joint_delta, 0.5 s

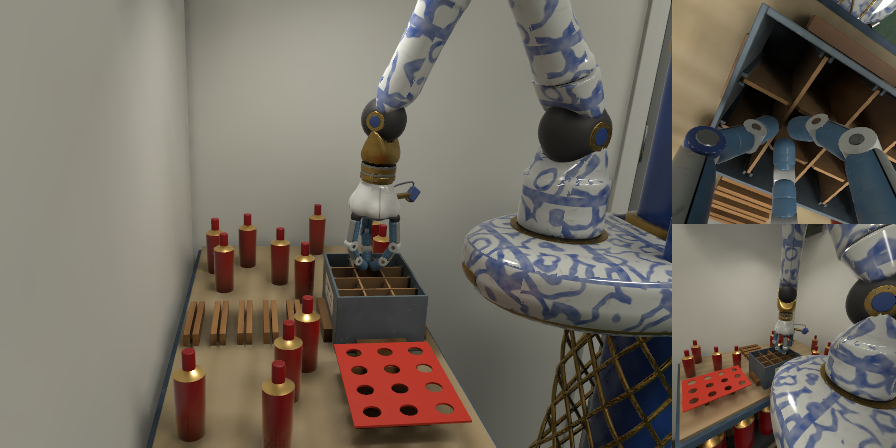R joints -19 26 -29 136 31 21 -125, 381 -46 114, 4 -3 -100, 1 100 -3, 9, tips 0 -14 147, 11 6 146, -10 6 146. Torso joints 579. Base. Camera 583 880 485, -14 -94 -31, -99 14 4

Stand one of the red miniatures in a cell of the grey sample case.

R477482474499474521524504t500499500i501501501m498501501
